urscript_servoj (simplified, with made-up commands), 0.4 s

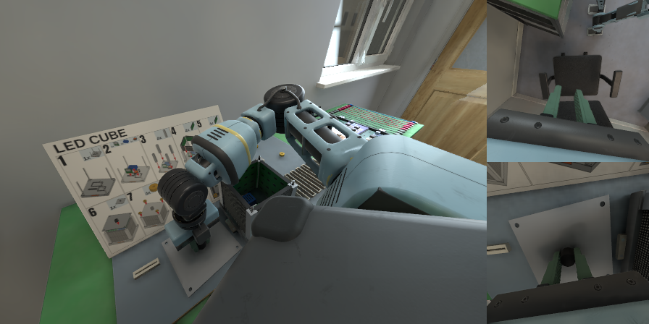R joints -50 135 69 129 86 -74 -83, 394 -178 832, 1 0 -100, -23 -97 0, 24. L joints 151 78 -85 122 116 -116 126, 346 381 1083, 0 0 -100, -97 25 0, 26. Torso joints 361. Base. Head -55 38. Camera 179 -71 1275, 45 -65 -62, -82 -57 0
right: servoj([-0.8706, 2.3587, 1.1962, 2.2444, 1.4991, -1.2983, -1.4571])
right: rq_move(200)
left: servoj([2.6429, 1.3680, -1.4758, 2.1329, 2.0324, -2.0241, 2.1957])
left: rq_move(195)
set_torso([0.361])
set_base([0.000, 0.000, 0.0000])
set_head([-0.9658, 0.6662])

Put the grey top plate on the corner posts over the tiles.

right: servoj([-0.7737, 2.3365, 1.2836, 2.2586, 1.6508, -1.3843, -1.4867])
right: rq_move(255)
left: servoj([2.6373, 1.3708, -1.4796, 2.1370, 2.0280, -2.0189, 2.1942])
set_torso([0.364])
